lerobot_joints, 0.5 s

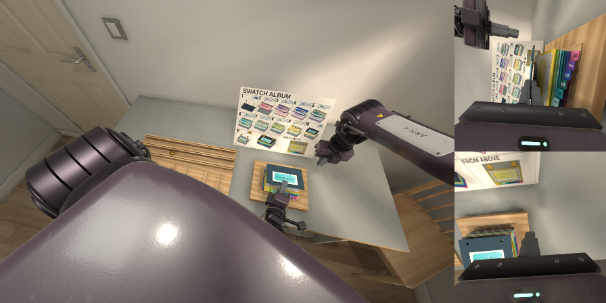R joints 92 1 -126 53 -61 22 120, 595 -58 153, 1 0 -100, 45 -89 0, 0. L joints 0 2 -72 79 81 -12 -73, 436 13 121, 95 20 -23, -22 -11 -97, 2. Torso joints 857. Base. Head 39 58. Camera 110 44 753, 41 33 -85, 62 -78 0
{"right_j1.pos": 91.6, "right_j2.pos": 1.0, "right_j3.pos": -125.9, "right_j4.pos": 52.8, "right_j5.pos": -60.6, "right_j6.pos": 21.6, "right_j7.pos": 120.5, "right_grip.pos": 0, "left_j1.pos": -0.2, "left_j2.pos": 2.4, "left_j3.pos": -72.1, "left_j4.pos": 79.3, "left_j5.pos": 80.9, "left_j6.pos": -12.2, "left_j7.pos": -72.9, "left_grip.pos": 2, "t1.pos": 857.0, "forward.pos": 0.0, "left.pos": 0.0, "turn_left.pos": 0.0, "pan.pos": 38.6, "tilt.pos": 58.1}

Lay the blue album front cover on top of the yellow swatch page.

{"right_j1.pos": 91.7, "right_j2.pos": 1.1, "right_j3.pos": -125.9, "right_j4.pos": 53.0, "right_j5.pos": -60.7, "right_j6.pos": 21.6, "right_j7.pos": 120.5, "right_grip.pos": 0, "left_j1.pos": -2.5, "left_j2.pos": 1.7, "left_j3.pos": -69.2, "left_j4.pos": 79.4, "left_j5.pos": 78.6, "left_j6.pos": -9.3, "left_j7.pos": -73.4, "left_grip.pos": 0, "t1.pos": 856.2, "forward.pos": -0.1, "left.pos": 0.0, "turn_left.pos": 0.0, "pan.pos": 38.6, "tilt.pos": 58.1}
